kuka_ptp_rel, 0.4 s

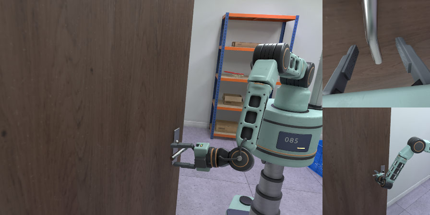R joints 36 73 6 79 -103 77 55, 487 -541 1017, -27 -94 -19, -5 21 -98, 65. Torso joints 324. Camera 1245 -501 1416, -95 -12 -28, -14 99 6

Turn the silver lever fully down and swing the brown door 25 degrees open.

PTP_REL {A1 -5.06, A2 -2.89, A3 3.00, A4 4.94, A5 4.18, A6 5.70, A7 1.75}
